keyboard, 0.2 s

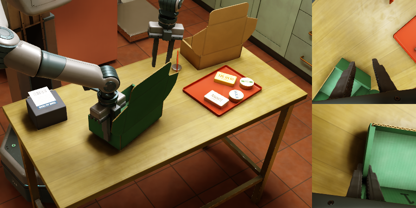R -105 1098 1072, 0 100 1, 62 -1 78, 9. L 75 978 1361, -7 99 -11, 99 9 10, 42. Base. Camera 1148, 4 66 75, 100 -6 0

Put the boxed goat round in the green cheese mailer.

R> d3 w12 e2 x4 L> d17 r8 w23 k1 e11 z8
